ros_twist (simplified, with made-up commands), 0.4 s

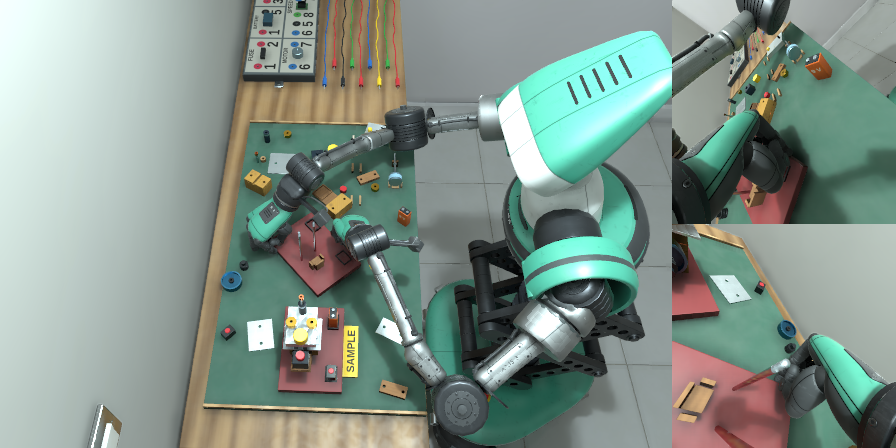R 660 30 28, 1 0 -100, 85 53 1, 0, tips 21 43 81, 18 41 122, 6 43 74, -10 40 66, -22 39 59. L 479 26 29, 18 1 -98, -7 100 -1, 0, tips 21 -44 80, 17 -47 124, 6 -43 75, -10 -40 66, -22 -39 59. Base. Camera 497 733 1157, 1 -57 -82, -100 -2 0

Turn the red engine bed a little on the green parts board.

right_twist: {linear: {x: -0.005, y: -0.021, z: 0.000}, angular: {x: 0.01, y: -0.01, z: -0.25}}
right_gripper: {position: 0.000}
right_thumb: {thumb_x: 0.000, thumb_y: 0.000, thumb_z: 0.000}
right_index: {index_x: -0.002, index_y: 0.011, index_z: 0.006}
right_middle: {middle_x: 0.000, middle_y: 0.000, middle_z: 0.000}
right_ring: {ring_x: 0.000, ring_y: 0.000, ring_z: 0.000}
right_little: {little_x: 0.000, little_y: 0.000, little_z: 0.000}
left_twist: {linear: {x: -0.004, y: 0.024, z: 0.001}, angular: {x: 0.00, y: 0.00, z: -0.26}}
left_gripper: {position: 0.000}
left_thumb: {thumb_x: 0.000, thumb_y: 0.000, thumb_z: 0.000}
left_index: {index_x: -0.001, index_y: -0.003, index_z: 0.000}
left_middle: {middle_x: 0.000, middle_y: 0.000, middle_z: 0.000}
left_ring: {ring_x: 0.000, ring_y: 0.000, ring_z: 0.000}
left_little: {little_x: 0.000, little_y: 0.000, little_z: 0.000}
cmd_vel: {linear: {x: 0.000, y: 0.000}, angular: {z: 0.000}}
